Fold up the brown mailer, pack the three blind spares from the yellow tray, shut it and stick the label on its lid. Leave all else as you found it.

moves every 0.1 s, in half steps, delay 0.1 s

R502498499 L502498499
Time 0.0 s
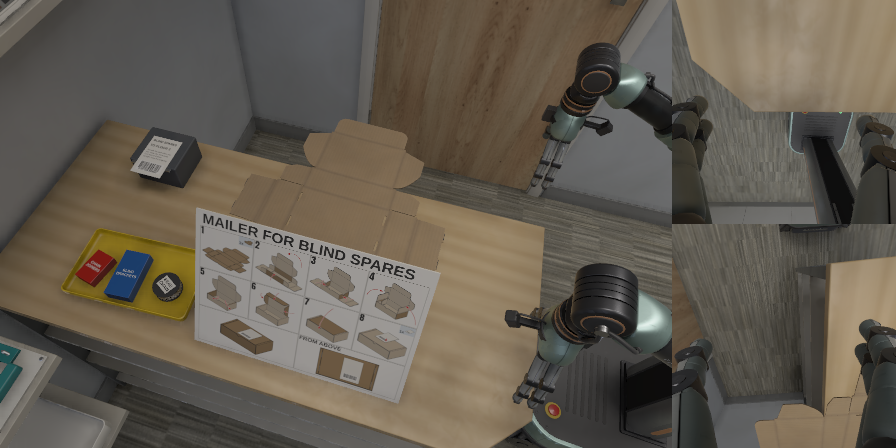C558 R614690410500600500466500406126t500425646i512574647m488574647e686655384 L580688300500600500534500594126t500575645i512426647m488426647e650656273

Lt500502499i500498499m500498499
Lt500510494i500490495m500490495
Lt500519488i500480489m500480489
Lt500523483i500476484m500476484
Lt500518485i500481486m500481486
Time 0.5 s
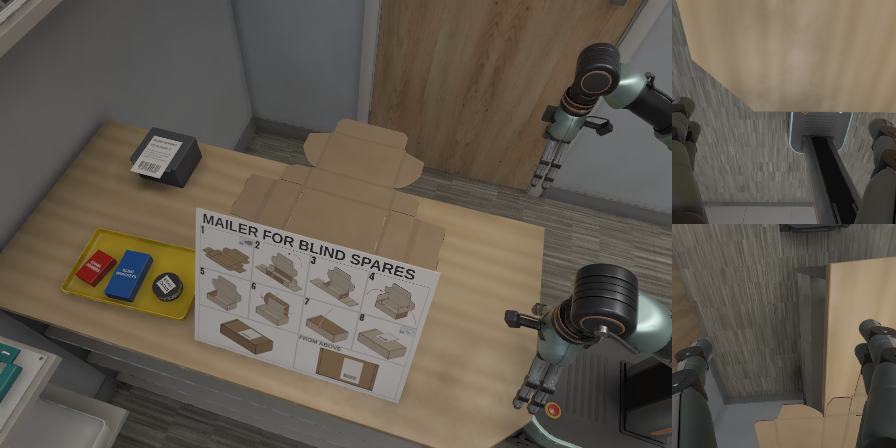C558 R614690410500600500466500406126t500425646i512574647m488574647e686655384 L580688300500600500534500594126t500592635i512409637m488409637e650656273

hold
hold
hold
R503498501501502502500t500501500i500499500m500499500 L503496501501502502500t500499500i500501500m500501500
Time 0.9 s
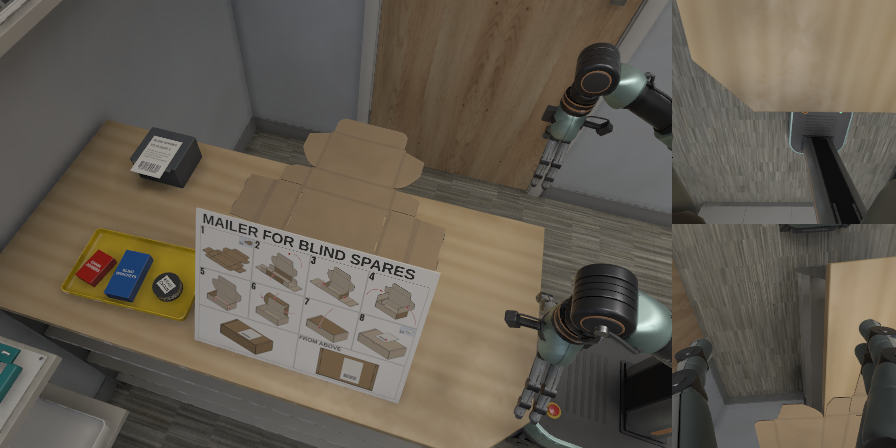C558 R614690410500600500466500406126t500425646i512574647m488574647e686655384 L580688300500600500534500594126t500602626i512400630m488400630e650656273

R497492503496508508500t500503501i500498501m500498501 L503488510502512508500t500499501i500501501m500501501
R494488506493514513500t500509503i500494502m500494502 L504478520504522511500t500494504i500504503m500504503
R492484509492518515500t500503500i500499500m500499500 L505472523505526515500t500495505i500505503m500505503
R493486511493520517500t500506502i500495502m500495502 L505472523505526515500
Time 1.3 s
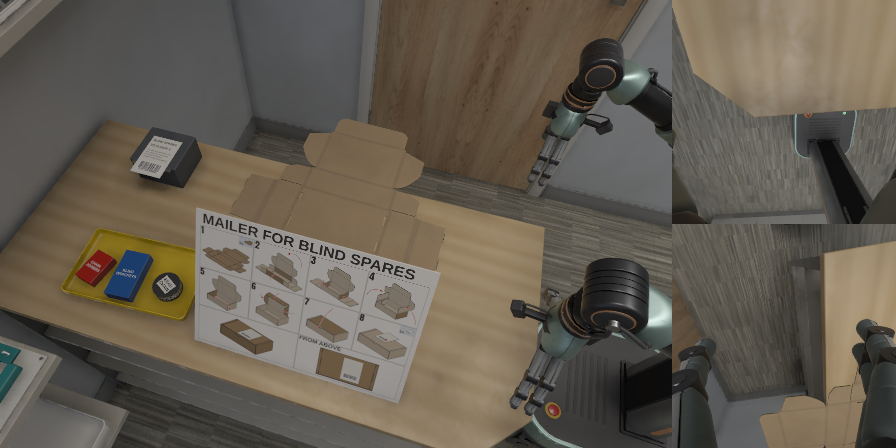C558 R613689411493600497458494410121t500431647i512570648m488570648e688656387 L580684303493600503546500589126t500597629i512404633m488404633e652657275

R490486509491520518500t500498498i500500499m500500499 L505474522505528515500t500497504i500504502m500504502
R490486507491518518500t500501499i500498499m500498499 L503474522505528515500t500493506i500504502m500504502
R492484507492518515500t500500498 L503474522505528515500t500495505i500504503m500504503
R492484507493520517500t500503499i500495499m500495499 L503474524505528515500t500494505i500508506m500508506
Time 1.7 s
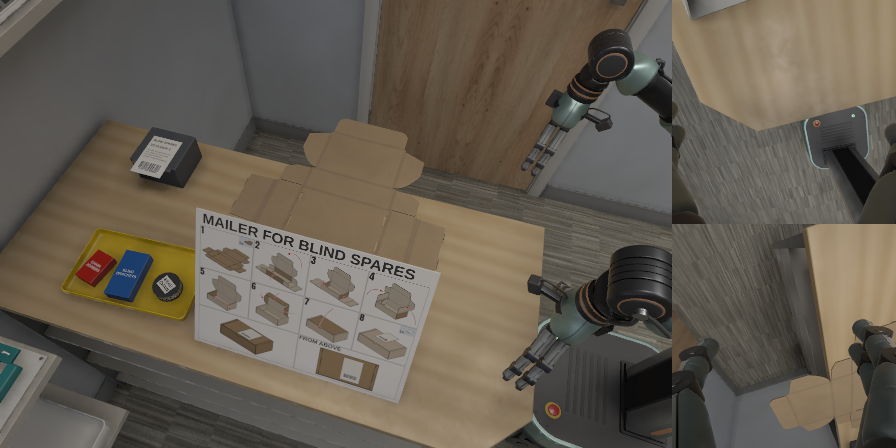C558 R610686413481598493448484416119t500432646i512568648m488568648e691656390 L580680308484598508561503579126t500593634i512408635m488408635e655658277

R490486509491520518500t500503499i500497499m500497499 L503474522505528515500t500494504i500506504m500506504
R492486507490518516500t500504500i500493500m500493500 L504474520505526515500t500492505i500506504m500506504
R492486507493518517500t500503500i500496500m500496500 L503474522507526515500t500493505i500506504m500506504
R492486507493518517500t500507500i500496500m500496500 L503474522507526515500t500491506i500509506m500509506
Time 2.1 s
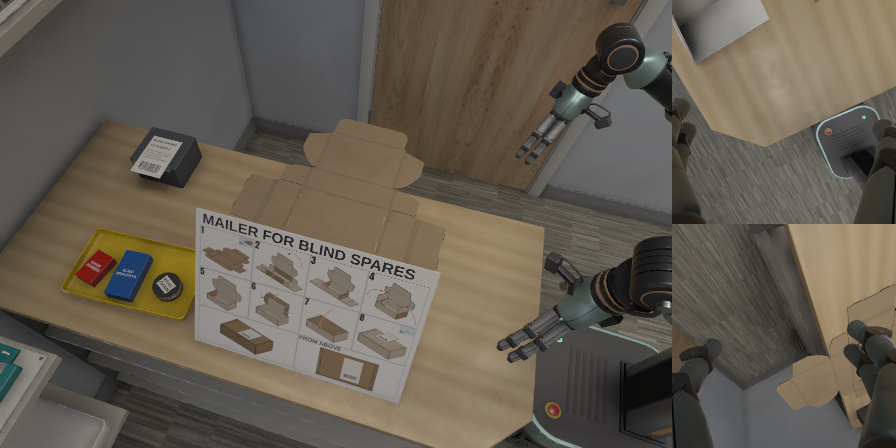C558 R608683414469595491439473425109t500436646i512562647m488562647e695657395 L580674313475596516575508566126t500585639i512415640m488415640e658659279

R490486507493520517500i500496500m500496500 L503474522505528515500t500497502i500503502m500503502
R490484507493520517500t500506500i500496500m500496500 L503474522505528515500t500489504i500509504m500509504
R492486507491520518500t500501500i500496500m500496500 L503474522505528515500t500496502
R492486507491518518500t500504500i500496500m500496500 L504474520505528515500t500494502i500509503m500509503
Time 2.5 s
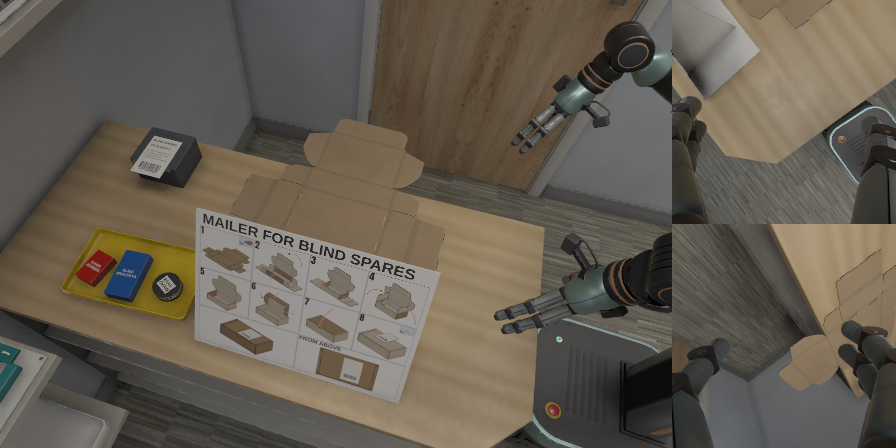C558 R605680416455589491433460438097t500443646i512557647m488557647e701658398 L580668318469591526586516548126t500575645i512425645m488425645e661659281

R492486507492518515500t500501500i500496500m500496500 L502474520505528515500t500494500i500508501m500508501
R489484506492518515500t500506500i500496500m500496500 L502474520507526515500t500492500
R489486506493520517500i500495500m500495500 L502474520507526515500t500493500i500505500m500505500
R491488505493520517500t500506500i500495500m500495500 L502476520505528515500t500494500i500505500m500505500
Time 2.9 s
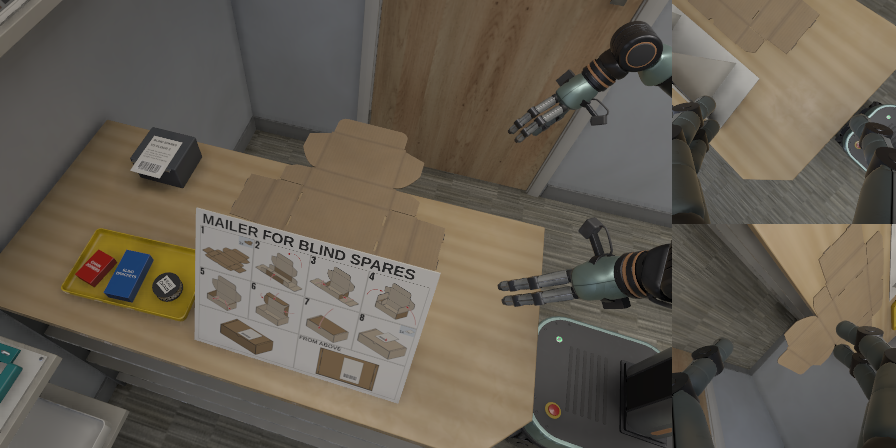C558 R602677418444582493430448450088t500447646i512552647m488552647e705659399 L580663323465586536592524531116t500567645i512433647m488433647e661659280

R492486507493518517500t500507500i500495500m500495500 L503474522505528517500t500498500i500505500m500505500
R492486507493518517500t500505500i500495500m500495500 L503474522507528517500t500495500i500505500m500505500
R490486507493520517500t500506500i500495500m500495500 L502474520507528515500t500492500i500504500m500504500
R489486506493520517500t500507500i500495500m500495500 L500474519505526515500t500491500i500508500m500508500
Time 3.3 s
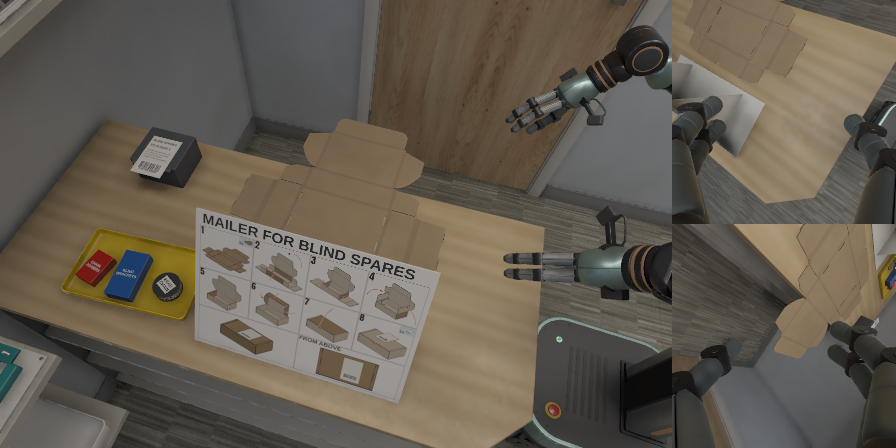C558 R599675420434575497431437463075t500454646i512546647m488546647e709659399 L580658328464580547593535512104t500561646i512439647m488439647e660659278

R490486503493518517500i500495500m500495500 L500474521505526515500t500492500i500505500m500505500
R491486505493518517500t500503500i500495500m500495500 L503474522505528515500t500494500i500508500m500508500
R492486507493520517500t500504500i500495500m500495500 L503474522505528515500t500494500i500505500m500505500
R489486506493520517500t500504500i500495500m500495500 L502474520507528515500t500494500i500508500m500508500
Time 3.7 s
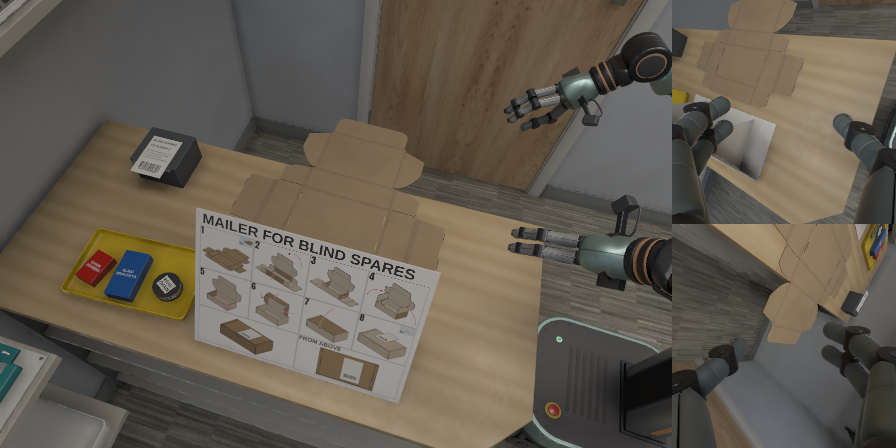C558 R597672421425566503435428476064t500459646i512541647m488541647e712660396 L580653333465575556589545495087t500552646i512448647m488448647e658658277

R489486506491518518500t500505500i500495500m500495500 L500474521507528515500t500494500i500505500m500505500
R489486506492518515500t500505500i500495500m500495500 L500474521505528515500t500494500i500508500m500508500
R491488505492520515500t500505500i500495500m500495500 L500476521505528515500t500494500i500505500m500505500
R491486505493520517500t500505500i500495500m500495500 L500474521507528515500t500494500i500508500m500508500
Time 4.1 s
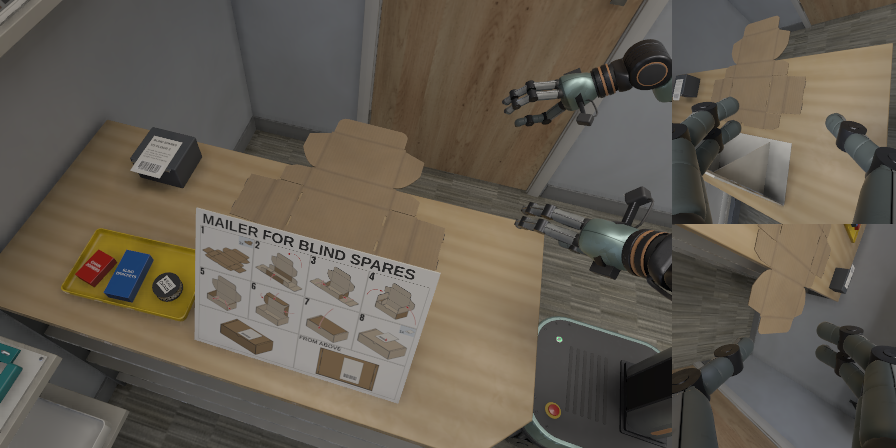C558 R594669423419558511442419490053t500465646i512535647m488535647e713660392 L580647338470569566581555479072t500545646i512455647m488455647e653657275

R491486505493518517500t500505500i500495500m500495500 L502474520507526515500t500494500i500505500m500505500
R489486506493518517500t500505500i500495500m500495500 L503474522505526515500t500493500i500508500m500508500
R489486506493520517500t500504500i500495500m500495500 L501474523505528515500t500496500i500505500m500505500
R489486506493520517500t500506500i500495500m500495500 L501474523505528515500t500495500i500508500m500508500
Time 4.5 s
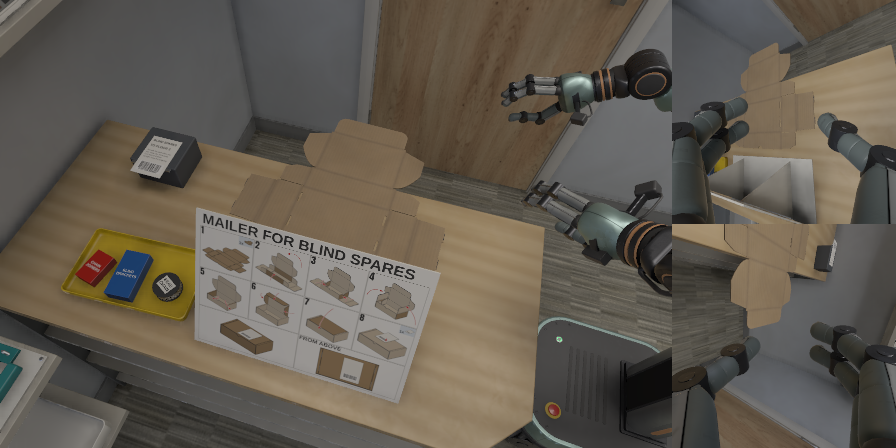C558 R591666424414548519451413502041t500471646i512530647m488530647e713660387 L580642343477563574569564466058t500538646i512462647m488462647e649656275

R489486506493520517500i500495500m500495500 L500474521505528515500t500495500i500505500m500505500
R491488505492518515500t500503499i500498499m500498499 L502476518507526515500t500495500i500505500m500505500
R496492501495510510500t500509497i500493498m500493498 L502484512505516509500t500498500i500501500m500501500
R500494500t500503499i500498499m500498499 Lt500493498i500506499m500506499
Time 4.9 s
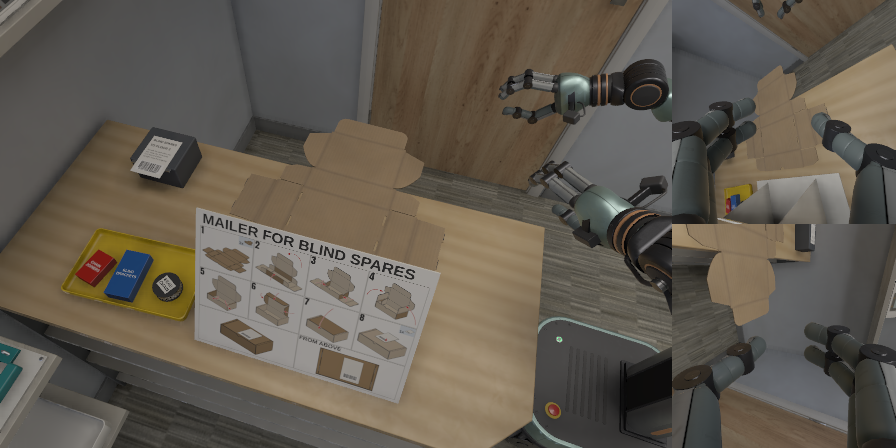C558 R589664425413541527461409512033t500476645i512526646m488526646e712660382 L580638347484559579556571458048t500533646i512468647m488468647e645655276

Rt500507498i500495499m500495499 Lt500497500i500503500m500503500
Rt500496501i500501501m500501501 Lt500493499i500505499m500505499
Lt500501500i500500501m500500501
Lt500502500
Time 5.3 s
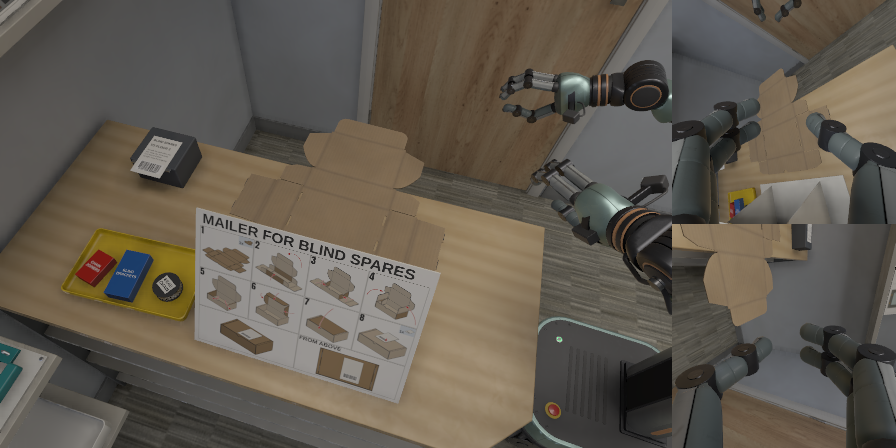C558 R589664425413540527462408512026t500479644i512522646m488522646e712660382 L580637347484559580556572458039t500528645i512472646m488472646e645654277

Rt500497501 Li500499500m500499500
L504498499
hold
L504496499
hold
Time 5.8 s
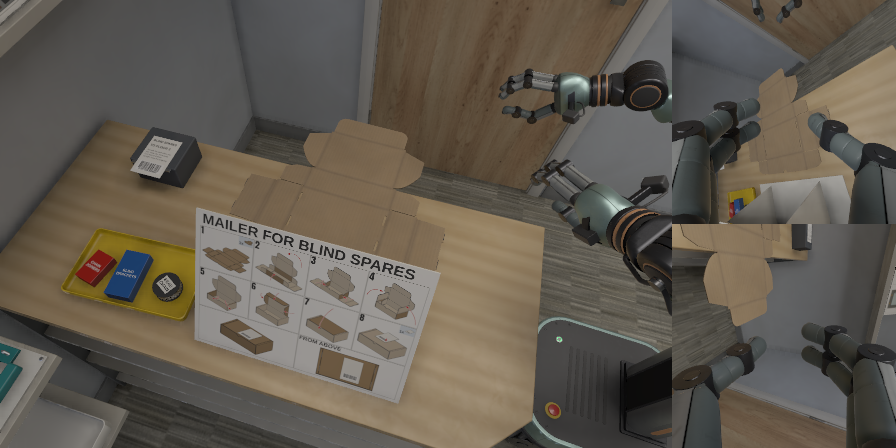C558 R589664425413540527462408512031t500475645i512523646m488523646e712660382 L580637347484559580556572458042t500530645i512471646m488471646e645654276

hold
B504501501
B516502502
R500498500 B530505504
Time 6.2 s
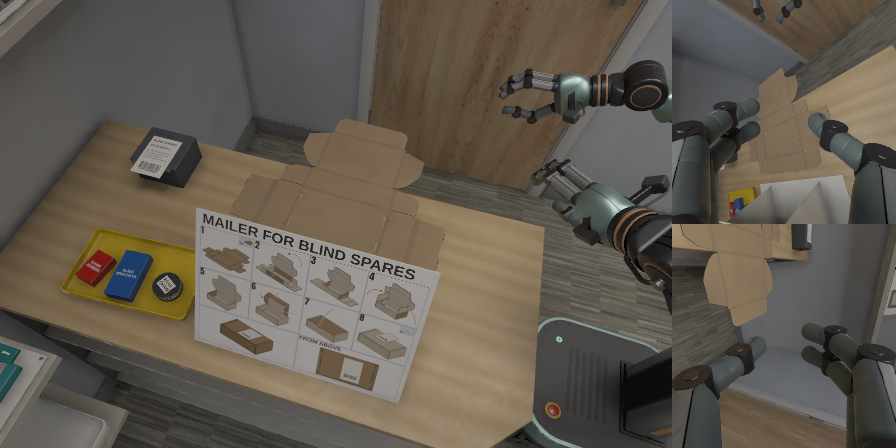C558 R588664425412540527462408512031t500475645i512523646m488523646e711660382 L580637347484559579556572458042t500530645i512471646m488471646e644654276

B540506506
B542507506
B535505505
B520503503
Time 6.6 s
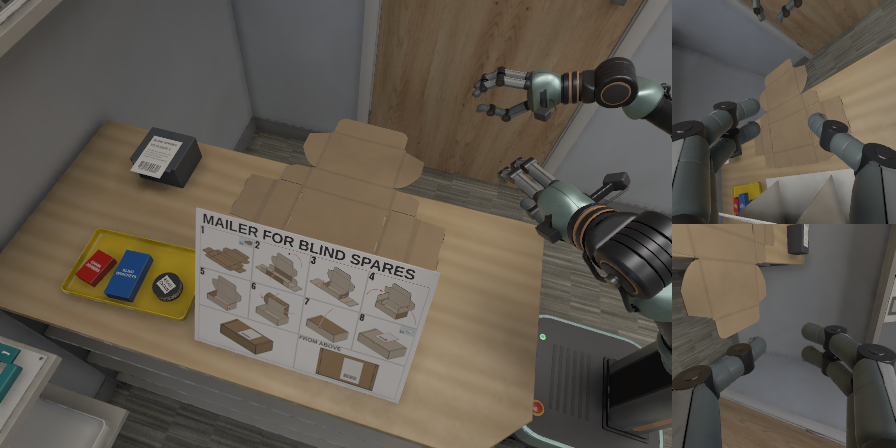C558 R569664427412541525461409511031t500475645i512523646m488523646e692660385 L561638348483559579557571459042t500530645i512471646m488471646e627654279

hold
hold
hold
hold
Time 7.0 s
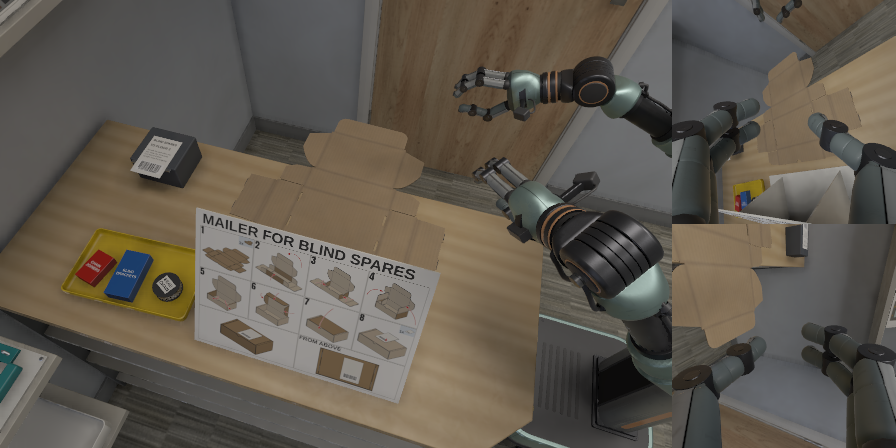C558 R568663426412540525462408511031t500475645i512523646m488523646e691660385 L561636348483558579556572459042t500530645i512471646m488471646e626655278

hold
hold
hold
hold
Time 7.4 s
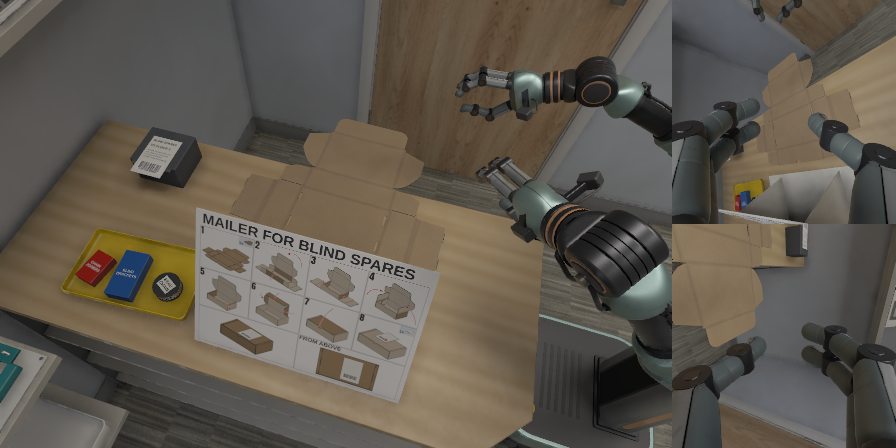C558 R566664427412541525461409511031t500475645i512523646m488523646e690660386 L559638348483559579557571459042t500530645i512471646m488471646e625654279

hold
hold
L500500500
R498506501e496506501 L498506501e499506502
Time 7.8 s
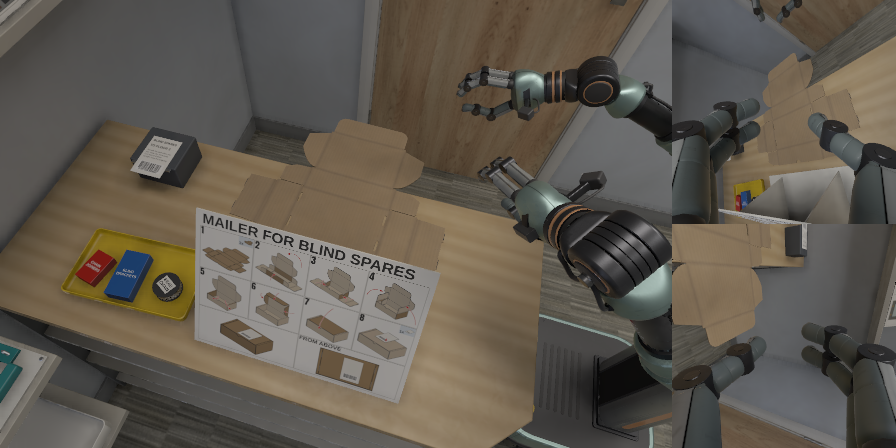C558 R567663427412540525461408511031t500475645i512523646m488523646e691660385 L560637348483559579557572459042t500530645i512471646m488471646e626654279

R500516500e498516501 L500516500e498516501
R502526499e498528501 L502526499e498528501
R504534499e498538501 L504534499e498536501
R504544499e501542502 L504544499e502544501
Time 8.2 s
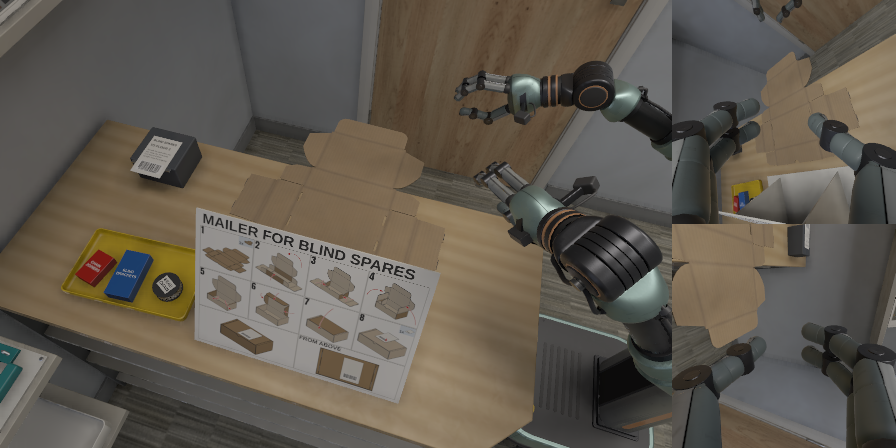C558 R567668427412540525461409511031t500475645i512523646m488523646e691666385 L559642348483559579557572459042t500530645i512471646m488471646e626660279

R502552499e502542501 L502552499e506544500
R502550499e501542502 L502550499e504544501
R502540499e498542501 L502542499e500542500
R502538499e498542501 L502540499e498542501
